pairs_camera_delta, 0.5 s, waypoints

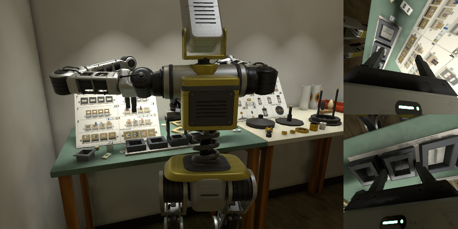R 27 95 1072, 2 97 26, -96 9 -25, 77. L -195 -32 1048, 2 97 26, -47 -22 85, 84. Base. Camera 429, -2 -97 -26

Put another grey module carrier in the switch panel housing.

R: position x=+59 y=-51 z=+27 rotation rx=+0.1 ry=+9.5 rz=+2.6 | L: position x=+0 y=+0 z=+0
